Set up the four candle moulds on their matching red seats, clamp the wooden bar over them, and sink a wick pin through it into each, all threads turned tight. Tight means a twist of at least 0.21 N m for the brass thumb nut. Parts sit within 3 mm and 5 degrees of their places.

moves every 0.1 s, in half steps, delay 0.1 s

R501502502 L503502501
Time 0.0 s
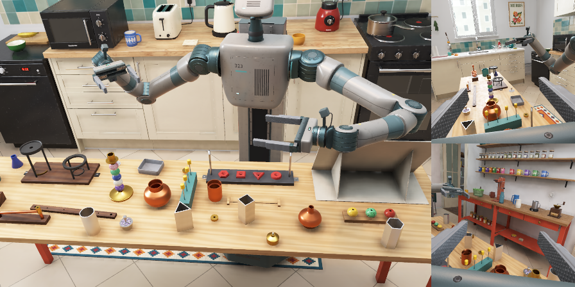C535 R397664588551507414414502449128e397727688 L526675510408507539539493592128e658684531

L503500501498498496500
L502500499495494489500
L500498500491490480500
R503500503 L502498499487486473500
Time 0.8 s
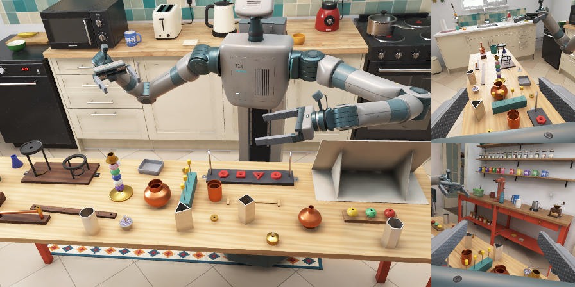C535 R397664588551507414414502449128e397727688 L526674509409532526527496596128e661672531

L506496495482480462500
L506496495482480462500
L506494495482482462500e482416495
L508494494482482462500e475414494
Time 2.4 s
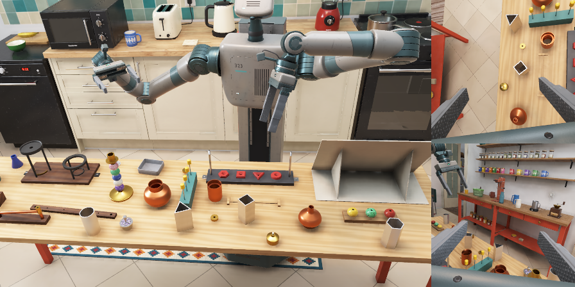C535 R397665588551507414414502449128e397726688 L532668504473590466491533594128e635616529

R503500501 L510494498493492485500
hold
hold
L503502503
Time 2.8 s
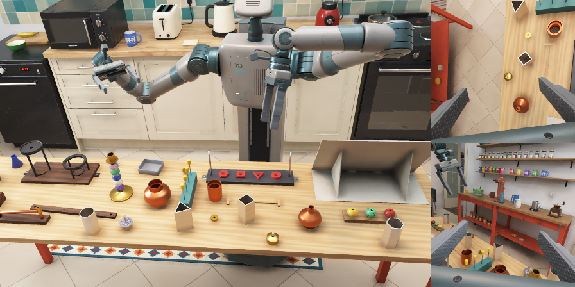C535 R397665588551507414414502449128e397726688 L532667503480591463490536593128e631613529

hold
hold
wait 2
L503504503
hold
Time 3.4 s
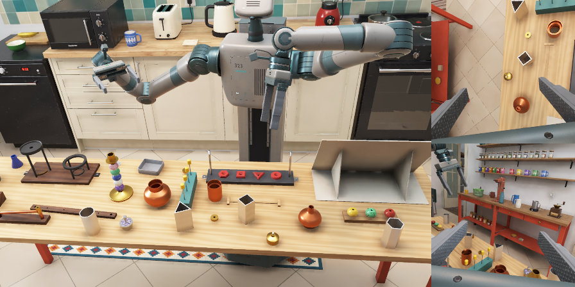C535 R397665588551507414414502449128e397726688 L532667503480591463490536593128e631613529

L503504503
L503502503
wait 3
R503494501 L503494501
R503484501e493476499 L503484501e496478502
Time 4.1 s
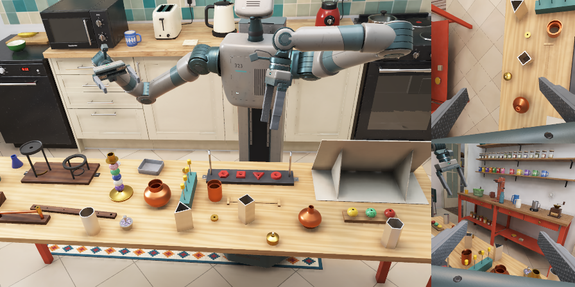C535 R397665588551507414414502449128e397726688 L533667504480591463490536593128e631613529

R503470501e493462499 L503472501e496462502
R503458503e495448498 L503460503e496450502
R503448503e492440497 L503450503e496444502
R503438503e488432497 L503438503e495440504
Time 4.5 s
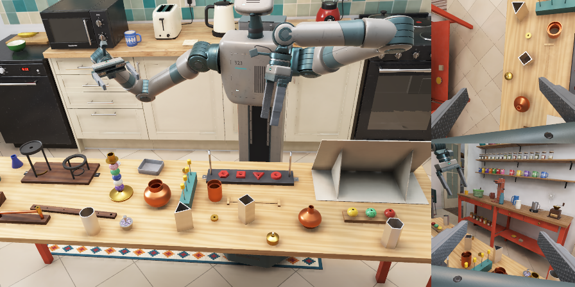C535 R397660588551507414414502449128e396722688 L533663504480591463490536593128e631608530

R503440501e488434497 L503440501e495440503
R503442501e490436498 L503442501e496442502
R503446501e492438497 L503448501e496444502
R503446501e492440497 L503448503e496444502
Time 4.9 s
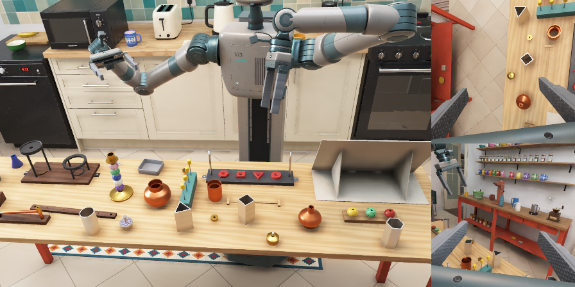C535 R397649588551507414414502449128e396712688 L533652504480591463490536593128e631598530

R503450503e495442498 L503452503e496446502
R503450503e495442498 L503452503e496446502
R503450503e493442499 L503452501e496446502
R503452501e493442499 L503452501e496448502
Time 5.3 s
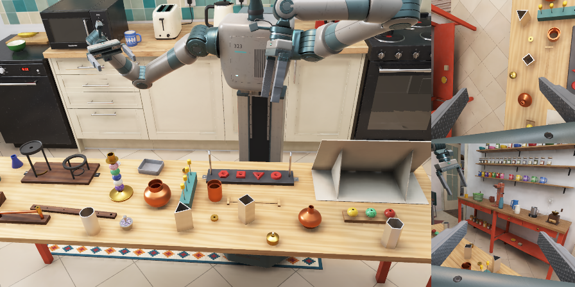C535 R397639588551507414414502449128e396700688 L533641504480591463490536593128e631587530

R503454501e495444498 L503454501e496448500
R503452501e495442498 L503452503e497446499
R503448503e495440498 L503450503e498444501
R503448503e495440498 L505450502e498444501
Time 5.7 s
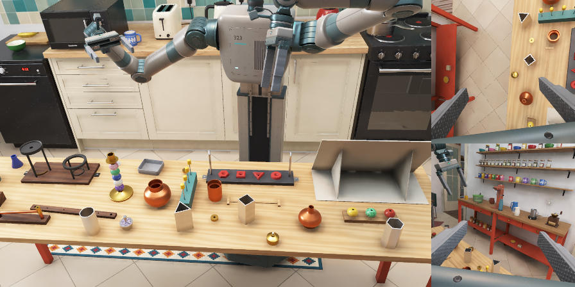C535 R397630588551507414414502449128e396691688 L532633504480591463490536593128e631578530

R503448503e493440499 L504450500e496442502
R503450501e493440499 L503450501e496444502
R503450501e493440499 L503450501e496444502
R503454501e496444500 L503456503e496446500
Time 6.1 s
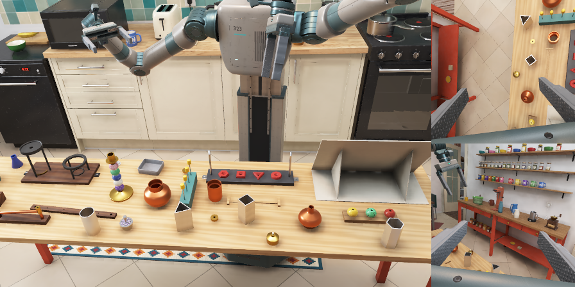C535 R397621588551507414414502449128e396682688 L533623504480591463490536593128e631569530

R503464503e500450500 L503464503e497450499
R503476503e500464500 L503478503e497464499
Le497480499
L503498501500500500500
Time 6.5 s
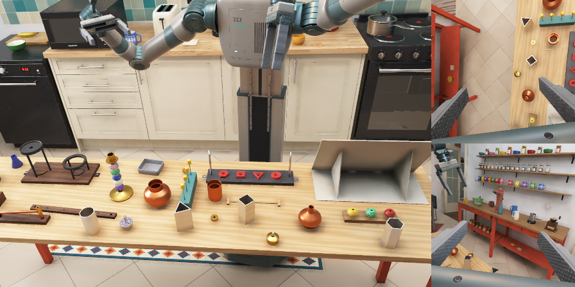C535 R397615588551507414414502449128e397677688 L533618504480591463490536593128e631562530

hold
L503498501
hold
hold
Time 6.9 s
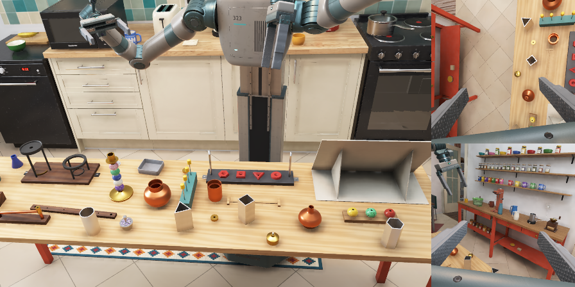C535 R397615588551507414414502449128e397676688 L532617504480591463490536593128e631562529

R501510482505500496500 L501516488495496503500
R497524460510500489500 L498534472490492507500
R493544428518500481500 L489556448486484513500
R495558408523500478500 L481570431485478520500
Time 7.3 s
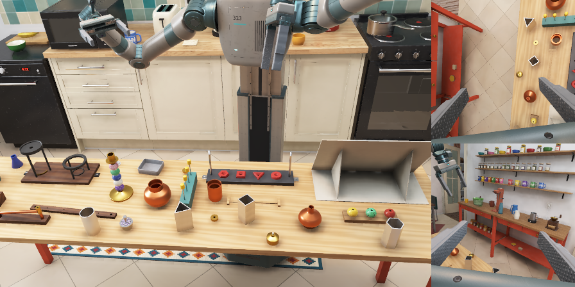C535 R396617584552508415414508449128e395675687 L532620501479589459486539591128e631565528

R498568395527500477500 L477580422488474526500
R502574391529500478500 L477584422491472528500
R508576393533502480500 L482588427497470528500e492560468
R516578396534502482500e445424472 L484594432502468528500e490562469
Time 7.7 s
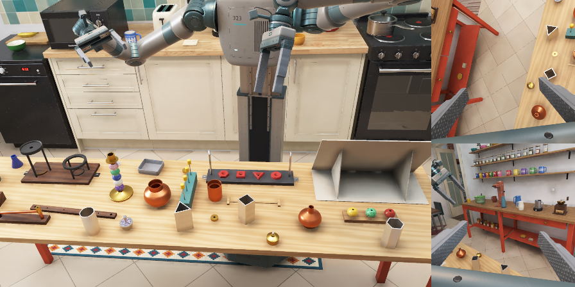C535 R396629565554514417418528451128e389668683 L528634487475583450466541585128e630576522

R521580398533504487500 L489600439504468527500e490568469
R524580400534504488500 L493604446506468526500e488570470
R527578406534506493500 L496604458508470523500
R530576413533506496500 L498602468509470520500
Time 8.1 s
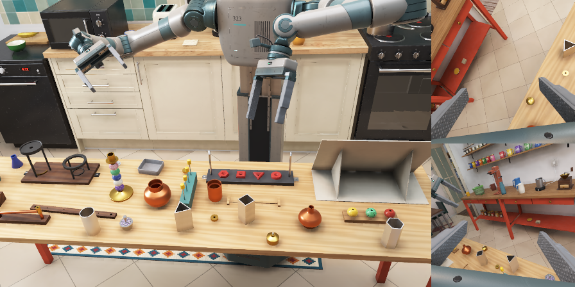C535 R399643547555526421420545459128e379653677 L525652476472580447445532577128e628588516

R527564430529506500500e449368453 L500588480509476515500
R519548451521506501500e462382460 L501566493507482510500
R512536468514506502500e475416465 L503546501505488506500
R511530477512504503500e485456467 L503536505504490505500
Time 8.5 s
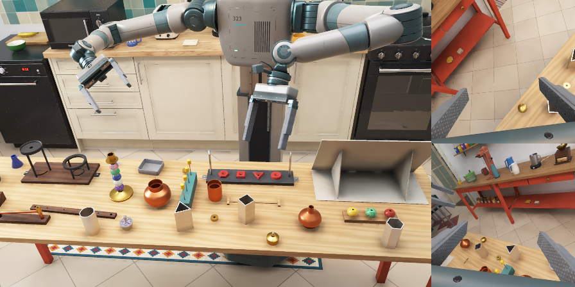C535 R403654534553538425420551469128e373635670 L525666472473581447432523570128e626597513

R512528479512504503500 L502536504504490505500
R513528476512504503500 L501538502507490506500
R516532473514504502500e500544452 L502542504507488506500
R524546458520506506500e506578427 L501554517512484508500e488522492
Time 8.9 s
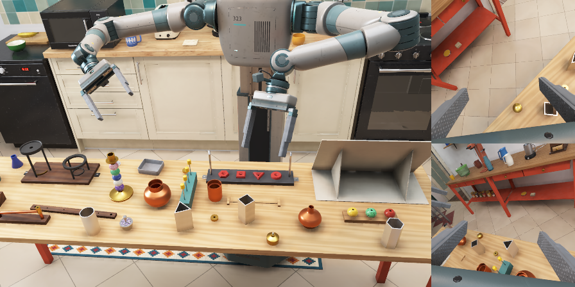C535 R404658531551544426419552474128e371634666 L524672473474581448428519566128e625600512

R531562444527508510500e511594400 L500568529517478508500e482528491
R537574432531512514500e514586379 L496578548523476507500e477532489
R541580428534516517500 L495578564527474505500e470532487
R546582428534518522500 L495564571524476504500
